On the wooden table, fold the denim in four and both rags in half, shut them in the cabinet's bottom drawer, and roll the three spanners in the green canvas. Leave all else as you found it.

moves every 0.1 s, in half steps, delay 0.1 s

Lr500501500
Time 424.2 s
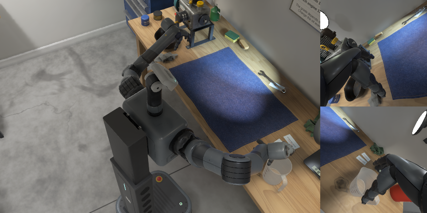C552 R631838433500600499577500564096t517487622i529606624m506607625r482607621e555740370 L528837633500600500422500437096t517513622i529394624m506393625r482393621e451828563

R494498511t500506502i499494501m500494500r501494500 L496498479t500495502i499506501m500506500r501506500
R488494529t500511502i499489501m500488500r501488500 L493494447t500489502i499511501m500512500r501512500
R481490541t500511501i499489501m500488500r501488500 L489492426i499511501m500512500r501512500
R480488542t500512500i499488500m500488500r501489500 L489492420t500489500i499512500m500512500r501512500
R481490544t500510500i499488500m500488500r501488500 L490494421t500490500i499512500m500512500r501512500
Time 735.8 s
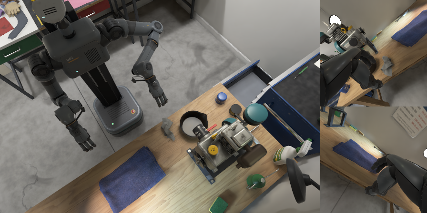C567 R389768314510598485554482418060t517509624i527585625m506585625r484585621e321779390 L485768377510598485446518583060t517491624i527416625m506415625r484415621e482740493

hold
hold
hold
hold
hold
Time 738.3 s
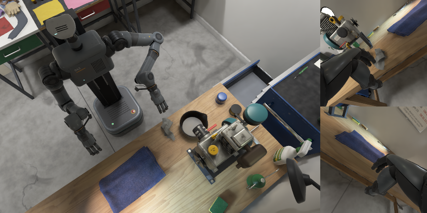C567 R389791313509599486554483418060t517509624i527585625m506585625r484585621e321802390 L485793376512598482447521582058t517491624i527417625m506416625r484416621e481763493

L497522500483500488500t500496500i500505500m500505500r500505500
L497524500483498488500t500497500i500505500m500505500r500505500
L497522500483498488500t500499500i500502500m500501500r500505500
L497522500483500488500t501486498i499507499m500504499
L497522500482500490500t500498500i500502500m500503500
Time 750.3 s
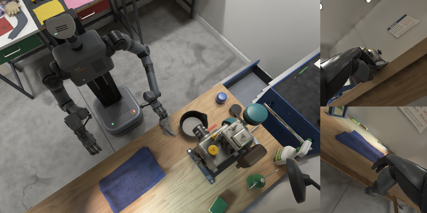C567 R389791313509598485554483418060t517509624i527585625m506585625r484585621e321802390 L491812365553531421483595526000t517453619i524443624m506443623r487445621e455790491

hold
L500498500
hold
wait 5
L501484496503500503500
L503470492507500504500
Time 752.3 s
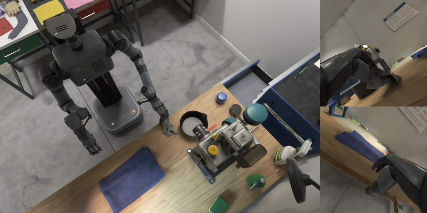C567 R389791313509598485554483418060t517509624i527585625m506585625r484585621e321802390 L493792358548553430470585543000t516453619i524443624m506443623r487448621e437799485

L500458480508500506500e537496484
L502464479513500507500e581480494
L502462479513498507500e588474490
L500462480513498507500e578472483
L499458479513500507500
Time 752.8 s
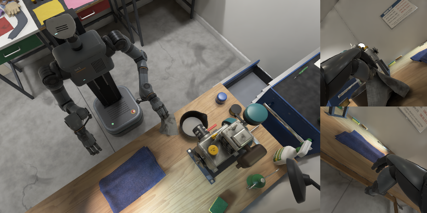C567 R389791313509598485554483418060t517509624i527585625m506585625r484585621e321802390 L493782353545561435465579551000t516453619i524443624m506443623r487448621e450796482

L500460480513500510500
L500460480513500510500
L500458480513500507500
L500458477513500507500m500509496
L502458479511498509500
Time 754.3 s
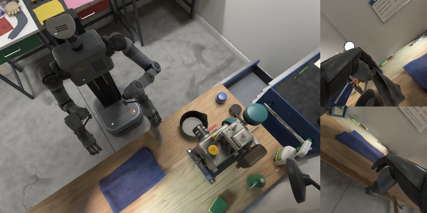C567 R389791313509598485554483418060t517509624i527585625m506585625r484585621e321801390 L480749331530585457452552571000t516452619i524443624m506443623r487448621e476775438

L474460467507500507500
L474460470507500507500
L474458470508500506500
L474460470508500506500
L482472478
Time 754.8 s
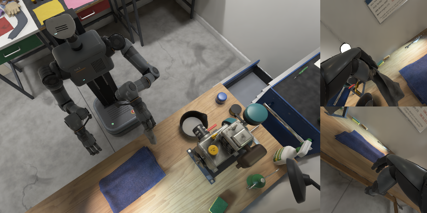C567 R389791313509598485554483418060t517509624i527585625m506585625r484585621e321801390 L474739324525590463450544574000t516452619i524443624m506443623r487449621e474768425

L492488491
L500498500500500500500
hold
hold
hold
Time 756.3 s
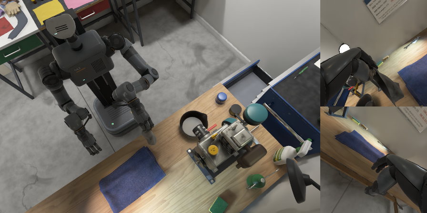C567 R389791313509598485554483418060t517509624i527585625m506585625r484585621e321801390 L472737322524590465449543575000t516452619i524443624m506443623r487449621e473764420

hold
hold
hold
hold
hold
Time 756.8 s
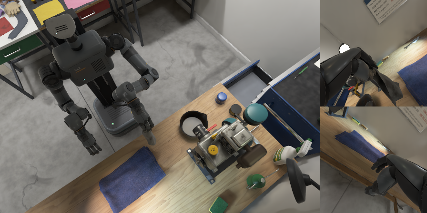C567 R389791313509598485554483418060t517509624i527585625m506585625r484585621e321801390 L472737322524590465449543575000t516452619i524443624m506443623r487449621e473764420

hold
hold
hold
hold
hold
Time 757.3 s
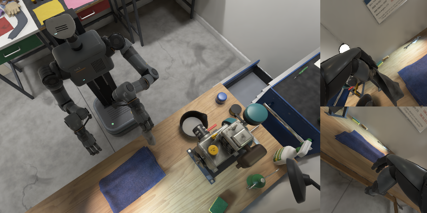C567 R389791313509598485554483418060t517509624i527585625m506585625r484585621e321801390 L472737322524590465449543575000t516452619i524443624m506443623r487449621e473764420

hold
hold
hold
hold
hold
hold
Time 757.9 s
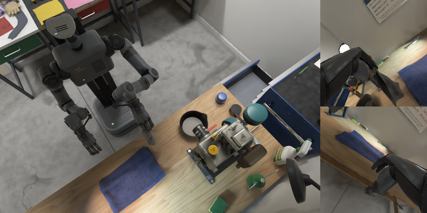C567 R389791313509598485554483418060t517509624i527585625m506585625r484585621e321801390 L472737322524590465449543575000t516452619i524443624m506443623r487449621e473764420

hold
R500498500
R500494500
R500486500e500488500 Le503492506
R500480500e499478501 Le503488511
R499474501e497470503 Le500486514
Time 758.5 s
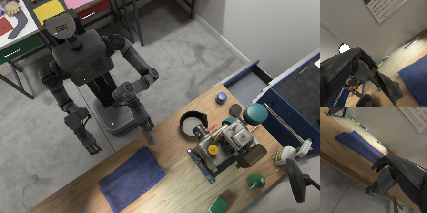C567 R389790313509598485554483418060t517509624i527585625m506585625r484585621e322801389 L472737322524590465449543575000t516452619i524443624m506443623r487449621e473764420

R499470501e499468501 L499504501e498486516
R500464500e500464500 Le498482518
R500462500e500460500 Le498482518
R500460500e501460501 Le495480518
R500460500e500460503 Le495480518
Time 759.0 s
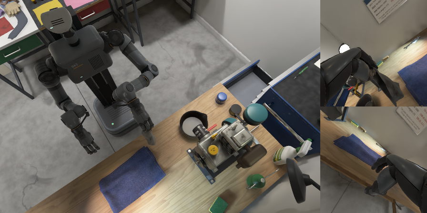C567 R389781313509598486554483418060t517509624i527585625m506585625r484585621e321791389 L472737322524590465449543575000t516452619i524443624m506443623r487449621e473759424

R500464500e499462501 L500500500e497478517
R500466500e499466501 Le497480514
R500470500e500470500 L500500500e496484513
R500476500e500476500 Le498486510
R500484500e500484500 L500498500
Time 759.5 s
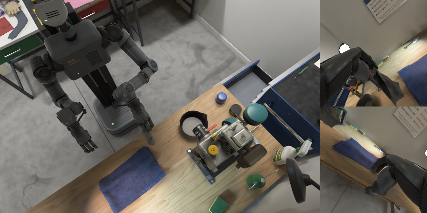C567 R389771313509598485554483418060t517509624i527585625m506585625r484585621e321781390 L472737322524590465449543575000t516452619i524443624m506443623r487449621e472754429

R500490500e500490500
hold
hold
hold
hold
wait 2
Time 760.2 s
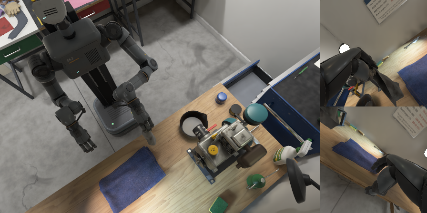C567 R389769313509598485554483418060t517509624i527585625m506585625r484585621e321779390 L472737322524590465449543575000t516452619i524443624m506443623r487449621e472752430

L499498501 B501500500
L497500506 B502500500
L496500507 B504500500
L494500511 B506500500
L493500513 B508500500
L490500515 B510500500
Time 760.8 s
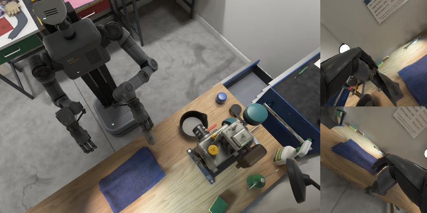C567 R390769311509598485554483418060t517509624i527585625m506585625r484585621e323779387 L472737322524590464449543575000t516452619i524443624m506443623r487449621e473753429

L487500518 B511500500
L486500520 B512500500
L485500522 B514500500
L484500524 B515500500
L484502524 B515500500
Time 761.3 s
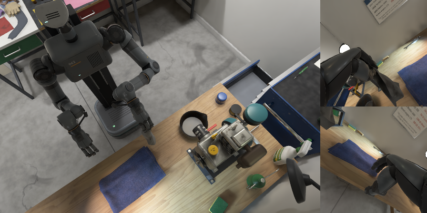C567 R393769307509598485554483418060t517509624i527585625m506585625r484585621e326779383 L472736322524590464449543574000t516452619i524443624m506443623r487449621e476755427

L485500525 B515500500
L483498528 B516500500
L483500528 B516500500
L483500525 B516500500
L483500525 B516500500
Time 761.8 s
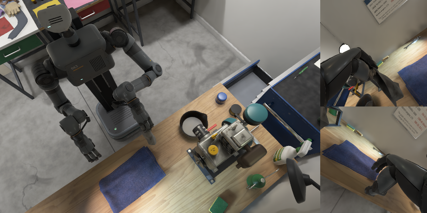C567 R398769299509598485554483418060t517509624i527585625m506585625r484585621e330779376 L472737322524590464449543575000t516452619i524443624m506443623r487449621e480758423

L483500525 B516500500
L484500524 B515500500
L485500522 B513500501
L487500521 B512500501
L488498520e504500507 B511500500
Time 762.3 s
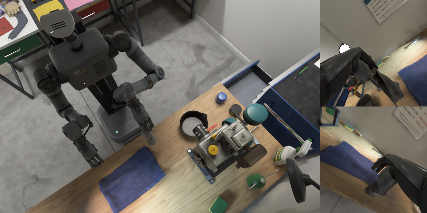C567 R403769292509599486554483418060t517509624i527585625m506585625r484585621e335779369 L472737322524590464449543575000t516452619i524443624m506443623r487449621e483760419

L490498515 B510500500
L490500513 B508500500
L493500510 B506500500
L494500508 B504500500
L496498507 B503500500
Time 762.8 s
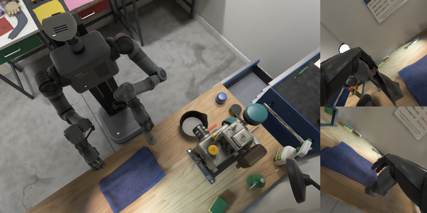C567 R406769288509599486554483418060t517509624i527585625m506585625r484585621e338779364 L472737321524590464449543574000t516452619i524443624m506443623r487449621e486760417

hold
hold
hold
hold
hold
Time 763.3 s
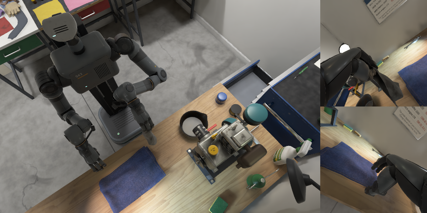C567 R406769288509598485554483418060t517509624i527585625m506585625r484585621e338779364 L472737322524590465449543575000t516452619i524443624m506443623r487449621e487760416

hold
hold
hold
hold
hold
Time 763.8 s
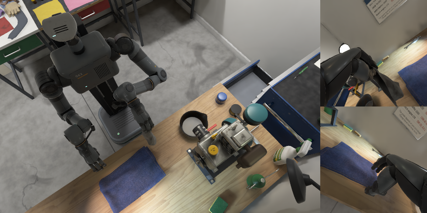C567 R406769288509598485554483418060t517509624i527585625m506585625r484585621e338779364 L472737322524590465449543575000t516452619i524443624m506443623r487449621e487760416

hold
hold
R486502491496490496500t500502500i500499500m500498500r500498500 L489498483501500501500
R471504484493480490500t500504500i500496500m500495500r500495500 L477496464506500503500
R464504480492476489500 L471496456506500503500
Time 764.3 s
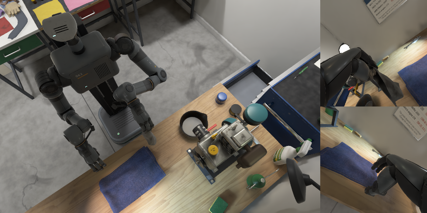C567 R405769287511598485556481419059t517509624i527585625m506585625r484585621e337779365 L472737321524591465449542575000t516452619i524443624m506443623r487449621e486760415

R462504478492478489500t500500499i500501500m500499500 L471496456506500503500
R465504481492478489500t500507500i500497500m500498500 L474496459506500503500
R466504482492476489500t500501500i500498500m500499500 L475496460506500506500
R466504482492476489500t500505500i500496500m500498500 L474494459506500506500
R465504481492478489500t500499500i500499500m500501500 L472494457504500504500
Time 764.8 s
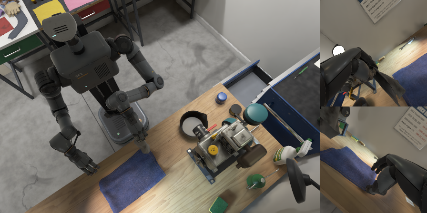C567 R396770282525595481570469436049t517515624i527581625m506580625r484580621e325777369 L464736309520593470447536577000t516452618i524443624m506443624r487449621e481756400

R464506480492478489500m500501500 L472496457506500503500
R466504480492476489500 L474496459506500503500
R468504481492476489500 L475496460504500504500e485476464
R468502481492478489500 L474496459504502504500e486474466
R465504481492478489500 L474496459504502504500e491468464
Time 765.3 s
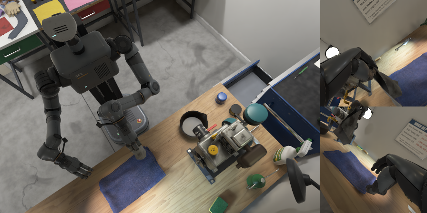C567 R386771276539590481579456457049t517514624i527580625m506581625r484580621e316773368 L456735296517596476446529579000t516452618i524443624m506443624r487449621e475749387

R468502481493478490500 L474496461504500504500e498464469
R480500488494486494500 L485496476t505479489e502474482
hold
Li498521491
Lm500510496
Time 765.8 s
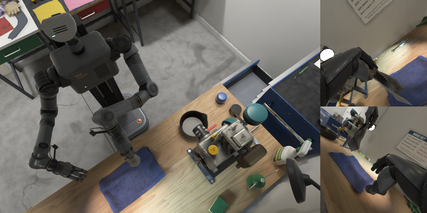C567 R381772272547587482581450469049t517514624i527580625m506581625r484580621e314772365 L451734290515597479446526580000t516452619i524443625m506443624r487449621e474744382

Li498522490
Lt505478488
R501502499 L499500499m500510495
hold
L500500500r500501500
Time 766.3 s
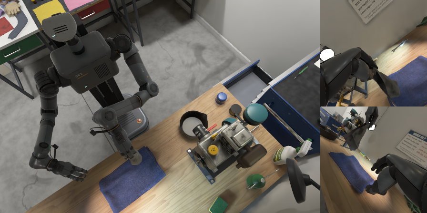C567 R381772272546587482581450469049t517514624i527580625m506581625r484580621e314772365 L451734290514597478446526580000t516452619i524443625m506443624r487449621e474744382

hold
hold
hold
hold
hold
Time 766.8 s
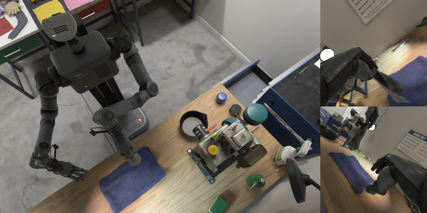C567 R381772272546587482581450469049t517514624i527580625m506581625r484580621e314772365 L451734290514597478446526580000t516452619i524443625m506443624r487449621e474744382

hold
hold
hold
hold
hold
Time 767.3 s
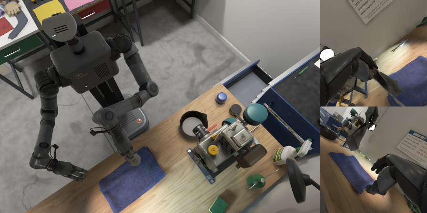C567 R381772273546587482581450469049t517514624i527580625m506581625r484580621e314772365 L451734290514597478446526580000t516452619i524443625m506443624r487449621e474744382

hold
hold
hold
hold
hold
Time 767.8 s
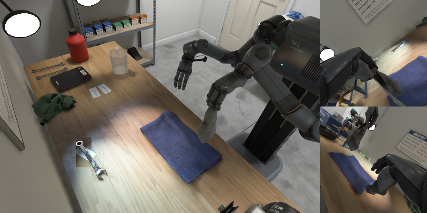C546 R533669450483587453471450418049t517514624i527580625m506581625r484580621e625669519 L552631380479597485579526556000t516452619i524443625m506443624r487449621e645641359

hold
hold
hold
hold
hold
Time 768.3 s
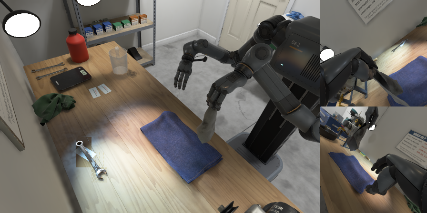C546 R533669450483587453471450418049t517514624i527580625m506581625r484580621e625669519 L552631380479597485579526556000t516452619i524443625m506443624r487449621e645641359

hold
hold
hold
hold
hold
hold
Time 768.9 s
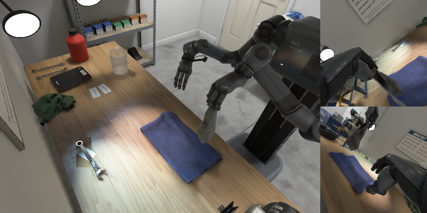C546 R533669450483587453471450418049t517514624i527580625m506581625r484580621e625669519 L552631380479597485579526556000t516452619i524443625m506443624r487449621e645641359

R500502500e503494500 Le503496500
Re506488500 L500502500e504492499
Re507484499 Le507490499
Re507482496 Le508490500
Re507478496 Le510488499
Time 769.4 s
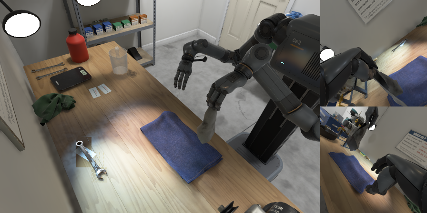C546 R533669450483587453471450418049t517514624i527580625m506581625r484580621e626666518 L552631380479597485579526556000t516452619i524443625m506443624r487449621e646639359

Re509476497 Le511486498
Re510472496 Le513482499
Re509470495 Le513480499
Re509466495 Le516478499
Re510464493 Le516478499
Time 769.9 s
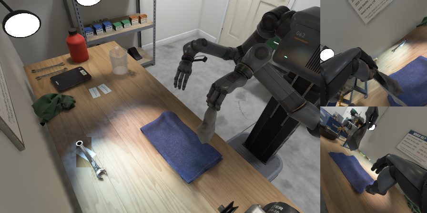C546 R533669450483587453471450418049t517514624i527580625m506581625r484580621e628660517 L552631380479597485579526556000t516452619i524443625m506443624r487449621e649635358

R501500499e510462493 Le517476501
Re509462495 Le516474499
Re507462493 Le516474499
Re506462492 Le514474500
Re504462493 Le514472500
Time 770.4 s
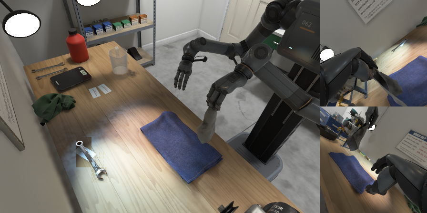C546 R533669450483587453471450418049t517514624i527580625m506581625r484580621e631648515 L552631380479597485579526556000t516452619i524443625m506443624r487449621e654627358

Re504462493 Le514472500
Re503462492 Le514472500
R500498497e502462493 Le513472502
Re502464493 Le513472502
Re500464492 Le513472502
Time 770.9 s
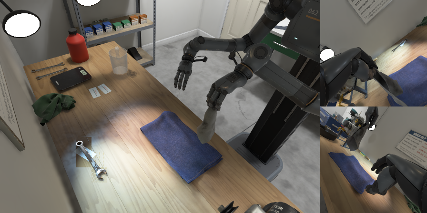C546 R533669450483587453471450418049t517514624i527580625m506581625r484580621e631640514 L552631380479597485579526556000t516452619i524443625m506443624r487449621e657621359

Re500462492 L501500499e513470502
Re497462491 Le511468503
R500498500497500500500e497462491 Le510468502
Re499470493 Le508474503
R500500500500500500500e499476493 Le506480503
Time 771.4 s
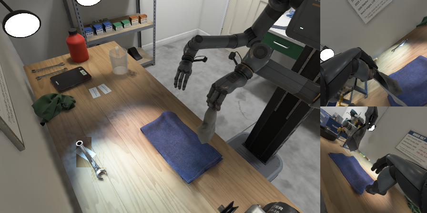C546 R533669450483586452471450419049t517514624i527580625m506581625r484580621e631630511 L552632380479597485579526556000t516452619i524443625m506443624r487449621e660612359

R501500499e499480496 Le504484502
Re500484497 L500498500e504486502
Le501490501
R500498500
hold
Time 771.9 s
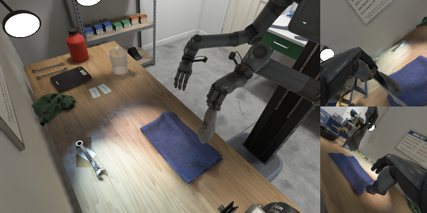C546 R533669450483587453471450419049t517514624i527580625m506581625r484580621e630624510 L552631380479597485579526556000t516452619i524443625m506443624r487449621e661608360

hold
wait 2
L499500499506500492500
L499502499510500485500
L497504500511500482500
L497504497512500481500
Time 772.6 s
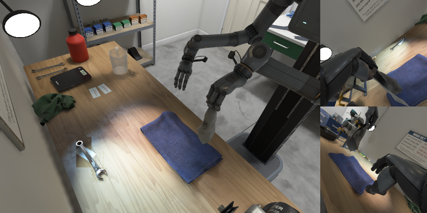C546 R533669450483587453471450419049t517514624i527580625m506581625r484580621e630624510 L552632380484598489580519557000t516452619i524443625m506443624r487449621e660607360

L497504497513500482500
L499504499513500482500
L499504499512500483500e480476494
L497504497512500483500e479468484
L497504497513500482500
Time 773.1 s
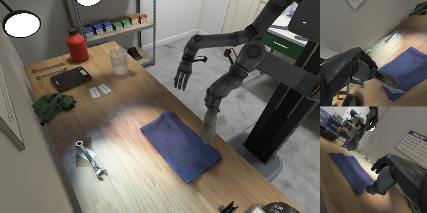C546 R533669450483587453471450419049t517514624i527580625m506581625r484580621e630624510 L552633380503600502582497558000t516451619i524443625m506443624r487449621e653602360

L497506497513500482500e478474494
L499504499513500482500m500511495e478468488
L497504497512500483500
L499504499512500483500e477474496
L499504499513500482500e478468494
